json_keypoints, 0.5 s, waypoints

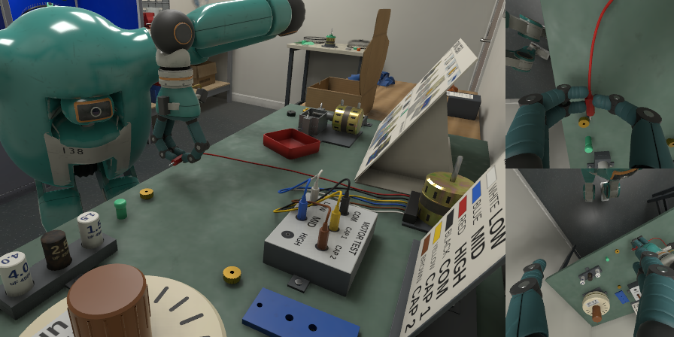R 355 -109 332, 0 0 -100, 0 100 0, 126, tips 0 -75 146, 12 74 147, -12 74 147. L 440 115 42, 6 0 -100, 90 43 5, 5, tips 0 12 129, 12 -9 129, -12 -11 130. Base. Camera 1033 -115 338, -75 50 -44, 53 84 5
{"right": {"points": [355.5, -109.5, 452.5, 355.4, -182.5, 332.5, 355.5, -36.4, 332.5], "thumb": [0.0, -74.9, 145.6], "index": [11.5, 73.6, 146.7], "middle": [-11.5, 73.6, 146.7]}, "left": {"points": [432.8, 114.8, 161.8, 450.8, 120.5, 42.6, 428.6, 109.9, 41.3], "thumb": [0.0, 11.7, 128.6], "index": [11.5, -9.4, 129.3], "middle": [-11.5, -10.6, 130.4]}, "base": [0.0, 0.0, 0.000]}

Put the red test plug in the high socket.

{"right": {"points": [355.3, -109.7, 452.6, 355.3, -182.7, 332.6, 355.4, -36.6, 332.6]}, "left": {"points": [456.3, 80.6, 192.2, 506.7, 116.6, 88.9, 488.0, 117.0, 81.9], "thumb": [0.0, -2.1, 119.6], "index": [11.5, 0.6, 123.4], "middle": [-11.5, 2.1, 123.3]}}
